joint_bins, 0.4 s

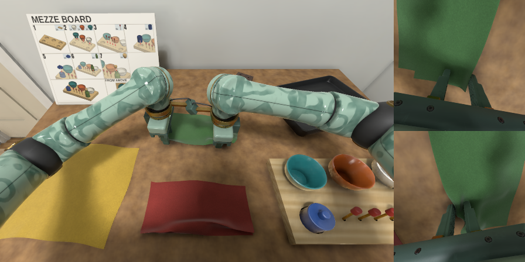R joints 87 24 -83 105 108 -115 31, 492 -70 14, 10 -1 -100, 99 -7 10, 18. L joints 70 23 -59 101 109 -137 21, 515 98 14, 7 -1 -100, -99 9 -7, 36. Torso joints 214. Base. Head 0 52. Camera 197 0 440, 62 0 -78, 0 -100 0

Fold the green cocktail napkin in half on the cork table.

128 128 128 128 127 128 129 32 128 128 129 127 128 129 126 73 128 128 128 128 128 128
